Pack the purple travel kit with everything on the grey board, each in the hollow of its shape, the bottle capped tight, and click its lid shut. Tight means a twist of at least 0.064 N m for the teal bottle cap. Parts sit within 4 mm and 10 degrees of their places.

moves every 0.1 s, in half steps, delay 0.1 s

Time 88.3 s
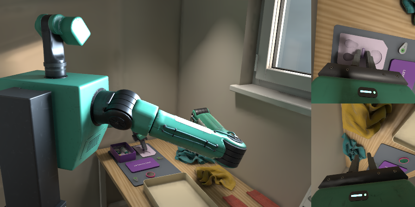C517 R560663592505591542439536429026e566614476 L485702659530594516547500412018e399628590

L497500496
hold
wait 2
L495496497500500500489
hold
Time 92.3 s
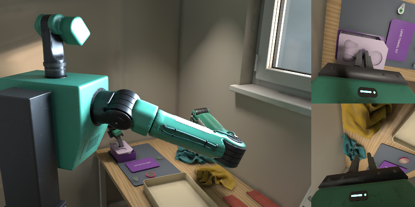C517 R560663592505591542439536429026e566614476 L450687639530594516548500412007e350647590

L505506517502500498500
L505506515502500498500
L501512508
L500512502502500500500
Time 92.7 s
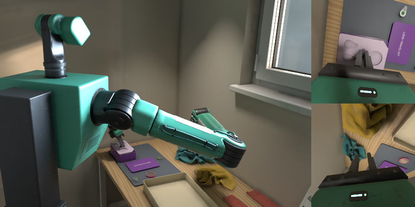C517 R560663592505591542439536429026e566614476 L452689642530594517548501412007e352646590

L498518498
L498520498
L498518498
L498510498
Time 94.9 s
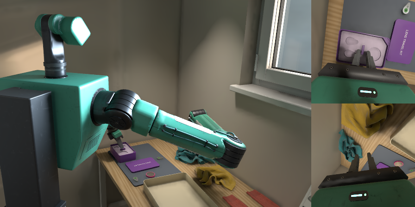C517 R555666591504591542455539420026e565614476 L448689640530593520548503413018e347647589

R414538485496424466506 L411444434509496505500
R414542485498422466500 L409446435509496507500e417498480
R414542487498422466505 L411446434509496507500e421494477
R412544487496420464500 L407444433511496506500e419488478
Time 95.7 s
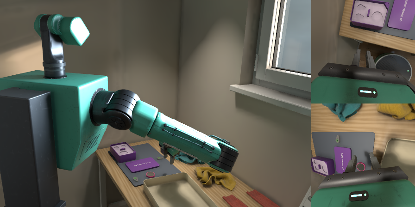C517 R519684586504591541569527433041e562623482 L412667614522591535552520417018e312644581

R417542488496424468505e485524541 L468482477503498504500
R432538492499432472500e484520537 L484492491
R444536494498442476508 L495496495
R463530498499464484500
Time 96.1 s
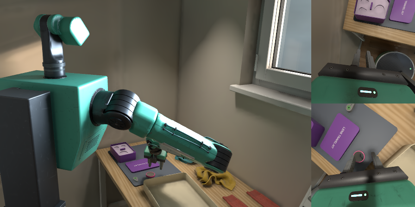C517 R503693583503591541598506479051e558628490 L405663608520590538553523418018e306641579

R478526502
R492516501
hold
hold
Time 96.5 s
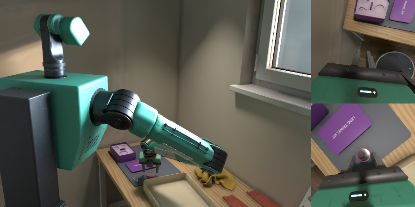C517 R497699584503591540600499495059e556632493 L405663608519591538553523418018e306641579

hold
hold
hold
hold
hold
hold
hold
L500500498
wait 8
R499512504
R499524508
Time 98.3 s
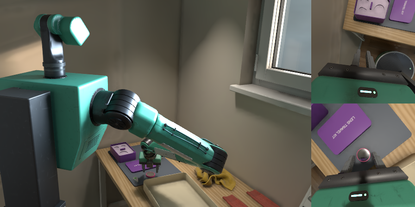C517 R497699584503591540600499495059e556632493 L405663608519591538553523418018e306642579

R499526508
R499518506
R499508504
hold
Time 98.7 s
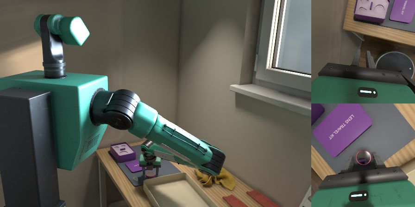C517 R497704586503591540600499495059e554634494 L405663608519591538553523418018e306642579

hold
R500498498500500500488
hold
hold
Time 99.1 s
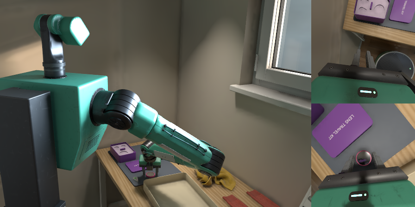C517 R497704586503591540600499495049e554634494 L405663608519591538553523418018e306642579

hold
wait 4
R498482498
R500464498
R500438498
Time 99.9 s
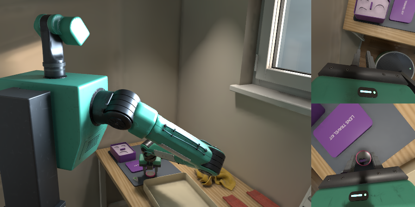C517 R497702586503591540600499495049e554634494 L405663608519591538553523418018e306642579

R496424501
R483430517
R464446539e486502557
R440470563500498500500
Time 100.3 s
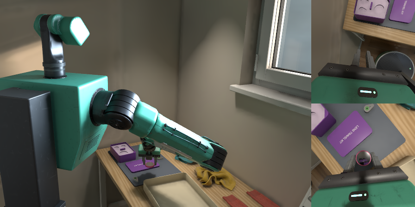C517 R495688588502591541600500495049e556630496 L405663608519591538553523418018e306642579

R427488580
R420496587
R420496587
R419496585
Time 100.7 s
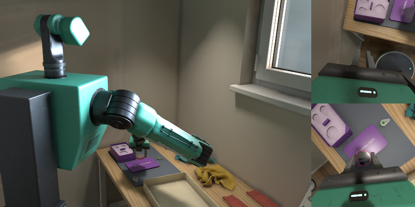C517 R480686605502592540600500496049e546636515 L405663608519591538553523418018e306642579

R421498583 L500498498
R421498585
R427500580
R438508566
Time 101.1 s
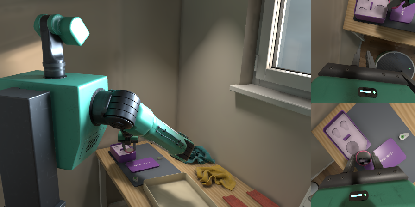C517 R464686624502592540600499496049e530640534 L405663608519591538553523418018e306642579

R456518548502498500500
R478524524
R493524505
R501514496
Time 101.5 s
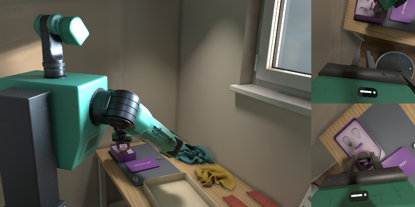C517 R456690633502591540600499496049e518641543 L405663608519591538553523418018e306642579

R503506495
hold
hold
hold
hold
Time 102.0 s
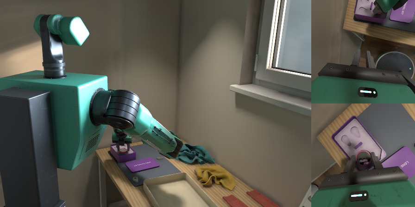C517 R456692632502591541600499496049e518642542 L405663608519591538553523418018e306642579

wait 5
R504506499
R504514499
R504516499500502502500
R500510500
R500504498500500500500
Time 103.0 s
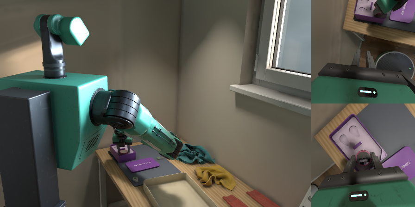C517 R456695632502591541600500496049e518643541 L405663608519591538553523418018e306642579

R500500498
hold
hold
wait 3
R502498498500500500511
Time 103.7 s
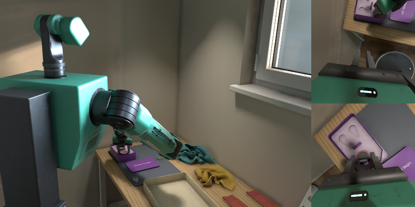C517 R456695633502591540600500496049e517643541 L405663608519591538553523418018e306642579

hold
hold
hold
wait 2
R499482496
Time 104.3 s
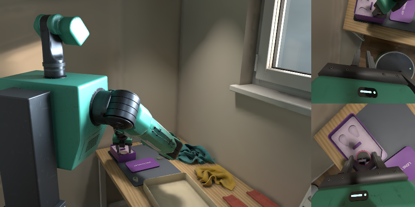C517 R457695633502592540600500496060e517643541 L405663608519591538553523418018e306642579

R502468489500498500500
R515464461500492500500
R528470428498484500500
R538480402498476500500e581486439
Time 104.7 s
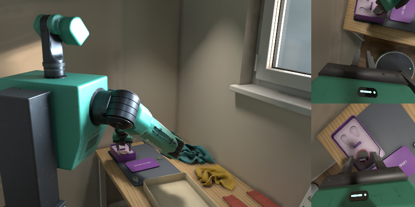C517 R457690630501592540600500498060e521641540 L405663608520591538553523418018e306642579

R540488392498474500496e583482429
R541494387498472500500
R541496385498472500496
R539494388500472500500
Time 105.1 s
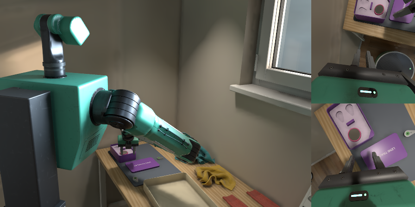C517 R465687609494592539599500516056e538638526 L405663608520591538553523418018e306641579

R541494385500472500495
R540494390500474502500
R538496392500474502495
R528510416500480500500
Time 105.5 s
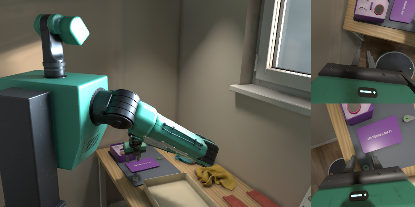C517 R474686585486592537594500535047e553632506 L405663608520591538553523418018e306641579

R518528442500486500495
R508548474500492500500e506498479
R501556496
R494548503
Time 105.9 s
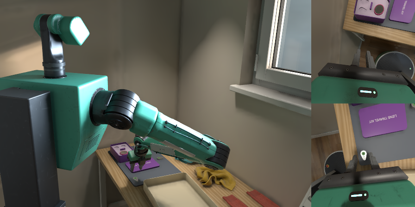C517 R479692573482592536589500545037e558627494 L405663608519591538553523418018e306641579

R496534503
R498516500
R498502498500500500497
R500498498500500500497
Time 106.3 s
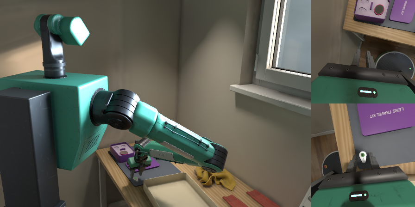C517 R478700573482592536589500545037e556630494 L405663608519591538553523418018e306642579

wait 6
R498498498
hold
hold
R498500500
hold
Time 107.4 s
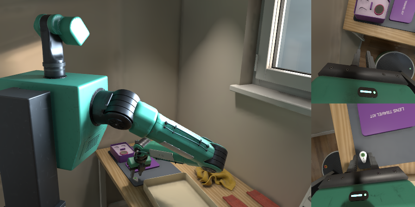C517 R478699573482592536589500545034e556630494 L405663608519591538553523418018e306642579

hold
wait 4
R496510501
R493520505
R493520505
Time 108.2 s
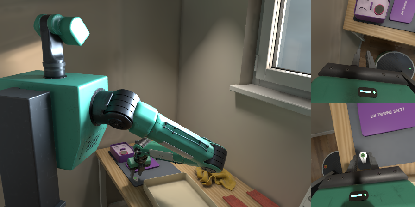C517 R478700574482592536589500545034e556631495 L405663608519591538553523418018e306642579

R495514505
hold
R498502498
R500498498
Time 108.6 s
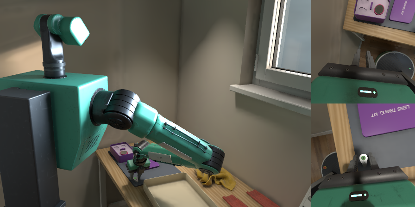C517 R477704575482592536589500545034e554633496 L405663608519591538553523418018e306642579

R500498498500498502490
hold
R500498498500500500500
hold
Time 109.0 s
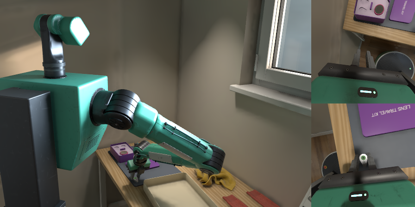C517 R477704575481592536589500546025e555633495 L405663608519591538553523418018e306642579

hold
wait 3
R498482500
R498462500
R498438502
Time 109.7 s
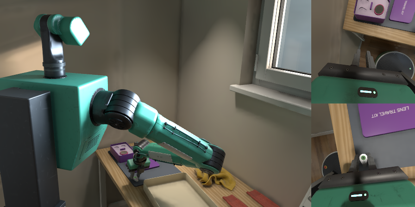C517 R477702575481592536589500546025e555633496 L405663608519591538553523418018e306642579

R495424509
R483430540e496488549
R467450569e477502579
R454472595
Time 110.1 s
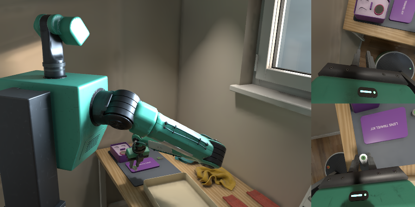C517 R474688581481591536589500546025e556629500 L405663608519591538553523418018e306642579

R450490606
R446498611502498500500
R448498607
R448498607
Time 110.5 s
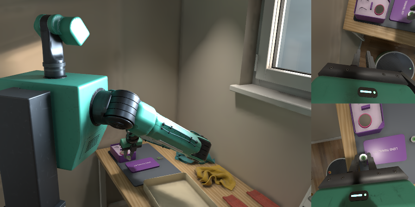C517 R464686603481592536588500547025e546633520 L405663608519591538553523418018e306642579

R448498609
R448498611
R448498609
R448498609
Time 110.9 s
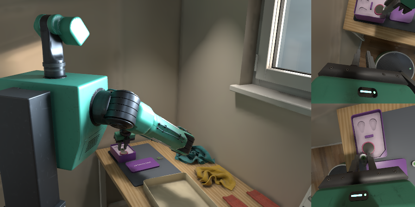C517 R453686626481592535588500547025e530635538 L405663608519591538553523418018e306642579

R449500604
R459508588
R469518568
R483526540
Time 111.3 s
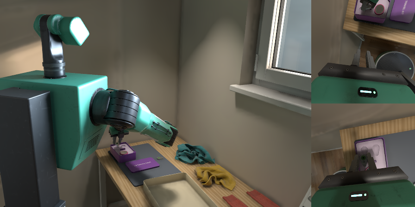C517 R443687647481592535588500547025e513632553 L405663608519591538553523418018e306642579

R493526517
R503516504
R502506500500498500500
hold
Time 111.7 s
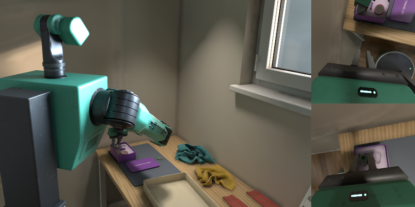C517 R442692651481591536588500547025e506633556 L405663608519591538553523418018e306642579

R501498496
hold
hold
hold
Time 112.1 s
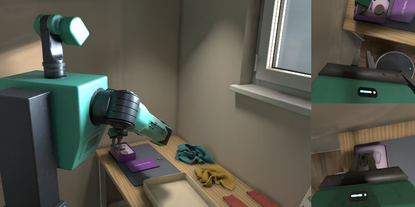C517 R442692651481592535588500547025e506633556 L405663608519591538553523418018e306642579

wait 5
R504506499500502500500
R506514501500504500500
R504516499
R502510498
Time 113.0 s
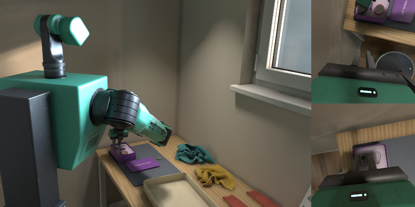C517 R442694651481592536589500546025e506633556 L405663608519591538553523418018e306642579

hold
R502500498
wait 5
R502498498500500500505
hold
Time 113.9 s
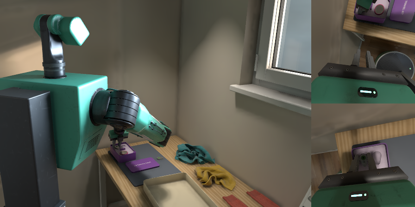C517 R442695651482592536589500546025e505634556 L405663608520591538553523418018e306642579

hold
hold
hold
hold
R505482495
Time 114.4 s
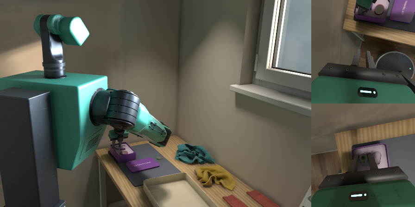C517 R443695651482592535589500546030e505634556 L405663608520591538553523418018e306642579

R517468491
R550462483500504500500
R581468474500508500500
R606478467500512500500
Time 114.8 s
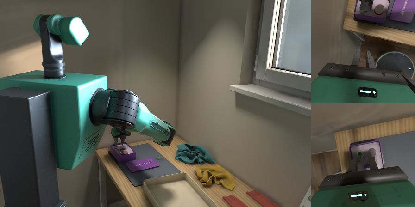C517 R449690649482592536590500544030e510632555 L405663608520591538553523418018e306642579

R614488466500512500504
R616494466500512500500
R615494464498512500503
R615492464498510500500
